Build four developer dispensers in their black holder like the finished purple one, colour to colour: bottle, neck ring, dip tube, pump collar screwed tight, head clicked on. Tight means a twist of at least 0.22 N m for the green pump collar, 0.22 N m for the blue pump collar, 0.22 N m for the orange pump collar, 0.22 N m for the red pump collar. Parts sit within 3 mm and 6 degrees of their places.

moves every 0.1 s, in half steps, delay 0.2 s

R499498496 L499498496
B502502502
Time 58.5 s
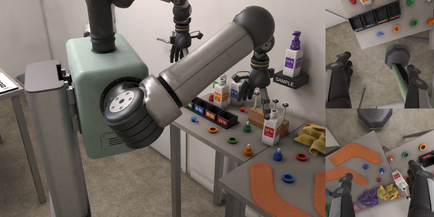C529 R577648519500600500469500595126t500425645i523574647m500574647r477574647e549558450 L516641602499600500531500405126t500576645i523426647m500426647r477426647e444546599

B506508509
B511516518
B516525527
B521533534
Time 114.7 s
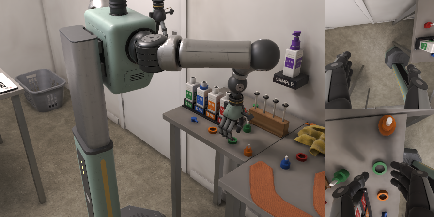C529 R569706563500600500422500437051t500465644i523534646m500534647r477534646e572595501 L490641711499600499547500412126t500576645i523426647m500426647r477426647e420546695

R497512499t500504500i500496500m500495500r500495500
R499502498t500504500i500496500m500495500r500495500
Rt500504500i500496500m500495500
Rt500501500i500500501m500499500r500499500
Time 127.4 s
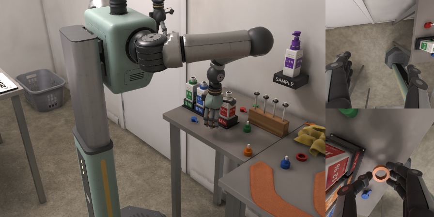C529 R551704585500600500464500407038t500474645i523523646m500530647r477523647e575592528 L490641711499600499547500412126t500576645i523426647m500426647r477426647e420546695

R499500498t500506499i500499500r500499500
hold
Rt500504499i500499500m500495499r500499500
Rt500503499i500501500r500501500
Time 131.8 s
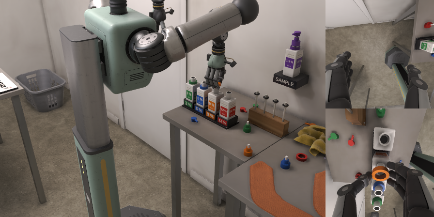C529 R558670618500600500434500425037t500474645i523525646m500528647r477524647e566571550 L490641712499600499547500412126t500576645i523426647m500426647r477426647e420546695

Rm500497499
hold
R499498496501500502500
R499498496505500507500
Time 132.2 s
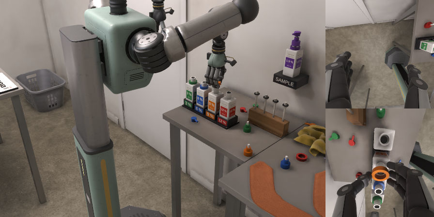C529 R558669618500600500434500425037t500474645i523525646m500528647r477524647e566570550 L490641712499600499547500412126t500576645i523426647m500426647r477426647e420546695

R500500496511500511500t500502500
R502502493514500514500
R503504492515500516500
R502502493517500515500t500502499
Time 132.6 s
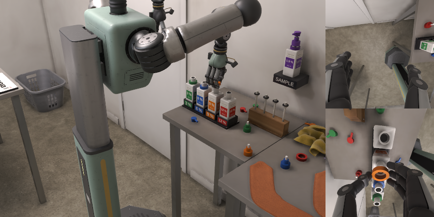C529 R558670618494600505434500425037t500474645i523525646m500528647r477524647e568572546 L490641712499600499547500412126t500576645i523426647m500426647r477426647e420546695

R502502495517500515500
R502506495513500512500
R500510496508500510500
R499512496
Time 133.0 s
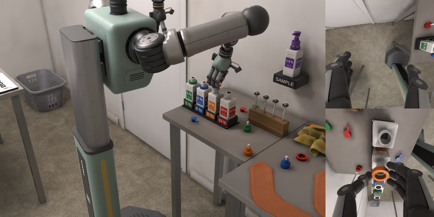C529 R559671618483597516434501425037t500474645i523525646m500528647r477524647e571576535 L490641711499600499547500412126t500576645i523426647m500426647r477426647e420546695

R499512496
R499508496
hold
hold
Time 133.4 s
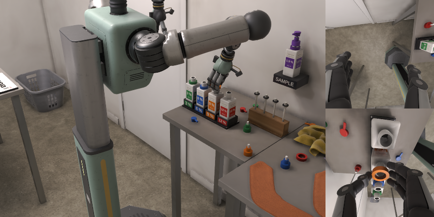C529 R559673617480596519434501425037t500474645i523525646m500528647r477524647e573580533 L490641712499600499547500412126t500576645i523426647m500426647r477426647e420546695

hold
R499498498
R499504498
R499518498
R499526496
R499524496
